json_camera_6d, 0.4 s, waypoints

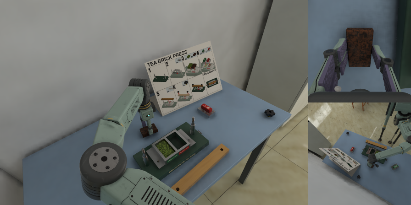R -28 122 817, 12 75 66, 39 57 -72, 47. Base. Camera 665, -12 -75 -65
{"arm": {"position": [-0.028, 0.122, 0.817], "rotation": [0.913, -0.341, 0.223, 0.390, 0.573, -0.721], "gripper": 0.047}, "base": [0.000, 0.000, 0.000]}

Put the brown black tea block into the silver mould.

{"arm": {"position": [-0.005, 0.087, 0.758], "rotation": [0.993, -0.096, -0.068, 0.012, 0.659, -0.752], "gripper": 0.043}, "base": [0.000, 0.000, 0.000]}
